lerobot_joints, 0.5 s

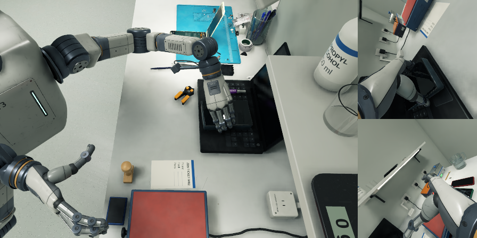R joints 33 8 -32 144 1 -79 106, 424 31 269, 46 88 -8, 89 -45 9, 96, tips 15 -35 108, 21 128 109, 4 128 111, -13 128 107, -30 123 86. L joints -19 65 40 99 84 -73 -58, 397 464 42, 25 28 -93, -74 68 0, 96, tips 15 11 123, 20 -106 124, 4 -101 126, -13 -101 121, -27 -96 107. Torso joints 404. Camera 651 -15 775, -37 42 -83, 70 71 4
{"right_j1.pos": 32.7, "right_j2.pos": 8.4, "right_j3.pos": -32.1, "right_j4.pos": 143.7, "right_j5.pos": 1.2, "right_j6.pos": -78.7, "right_j7.pos": 105.9, "right_grip.pos": 100, "right_thumb_x.pos": 15.0, "right_thumb_y.pos": -34.7, "right_thumb_z.pos": 107.9, "right_index_x.pos": 21.0, "right_index_y.pos": 128.0, "right_index_z.pos": 108.8, "right_middle_x.pos": 3.8, "right_middle_y.pos": 127.7, "right_middle_z.pos": 110.7, "right_ring_x.pos": -12.7, "right_ring_y.pos": 128.3, "right_ring_z.pos": 106.9, "right_little_x.pos": -30.0, "right_little_y.pos": 122.9, "right_little_z.pos": 85.9, "left_j1.pos": -18.8, "left_j2.pos": 64.6, "left_j3.pos": 40.5, "left_j4.pos": 98.7, "left_j5.pos": 84.4, "left_j6.pos": -72.7, "left_j7.pos": -58.1, "left_grip.pos": 100, "left_thumb_x.pos": 15.1, "left_thumb_y.pos": 10.5, "left_thumb_z.pos": 123.3, "left_index_x.pos": 20.5, "left_index_y.pos": -106.1, "left_index_z.pos": 123.9, "left_middle_x.pos": 4.3, "left_middle_y.pos": -101.2, "left_middle_z.pos": 125.6, "left_ring_x.pos": -12.9, "left_ring_y.pos": -100.7, "left_ring_z.pos": 121.4, "left_little_x.pos": -27.1, "left_little_y.pos": -95.6, "left_little_z.pos": 106.7, "t1.pos": 404.3}

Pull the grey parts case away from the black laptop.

{"right_j1.pos": 31.9, "right_j2.pos": 23.6, "right_j3.pos": -32.5, "right_j4.pos": 139.2, "right_j5.pos": 13.8, "right_j6.pos": -52.4, "right_j7.pos": 96.3, "right_grip.pos": 100, "right_thumb_x.pos": 15.0, "right_thumb_y.pos": -27.1, "right_thumb_z.pos": 114.0, "right_index_x.pos": 21.0, "right_index_y.pos": 118.6, "right_index_z.pos": 116.5, "right_middle_x.pos": 3.8, "right_middle_y.pos": 119.0, "right_middle_z.pos": 117.4, "right_ring_x.pos": -12.6, "right_ring_y.pos": 119.1, "right_ring_z.pos": 113.9, "right_little_x.pos": -27.9, "right_little_y.pos": 116.1, "right_little_z.pos": 93.3, "left_j1.pos": -21.8, "left_j2.pos": 60.1, "left_j3.pos": 49.6, "left_j4.pos": 120.6, "left_j5.pos": 83.2, "left_j6.pos": -82.1, "left_j7.pos": -44.2, "left_grip.pos": 88, "left_thumb_x.pos": 14.1, "left_thumb_y.pos": -27.5, "left_thumb_z.pos": 126.3, "left_index_x.pos": 21.5, "left_index_y.pos": -89.1, "left_index_z.pos": 127.9, "left_middle_x.pos": 4.7, "left_middle_y.pos": -91.0, "left_middle_z.pos": 126.2, "left_ring_x.pos": -12.8, "left_ring_y.pos": -93.4, "left_ring_z.pos": 122.3, "left_little_x.pos": -27.7, "left_little_y.pos": -98.4, "left_little_z.pos": 104.9, "t1.pos": 404.1}
